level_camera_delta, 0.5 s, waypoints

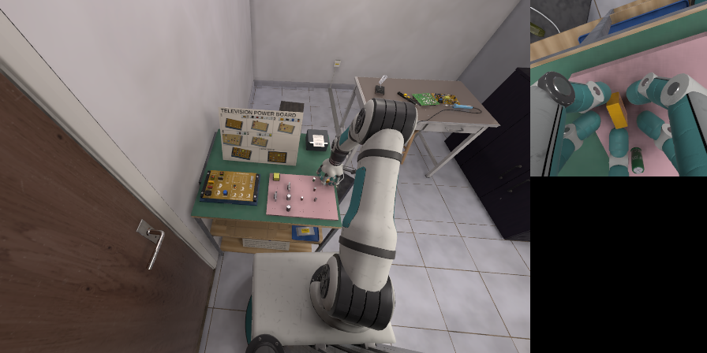R 324 864 591, 0 100 0, -97 0 -23, 33, tips 0 -24 147, 23 -7 146, 15 20 147, -14 20 146, -23 -8 147. Base. Camera 897, 0 82 58, 100 0 0

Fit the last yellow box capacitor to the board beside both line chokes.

R500500500500500500487t500505500i492502500m494493500r502496500l508502500 B500500500
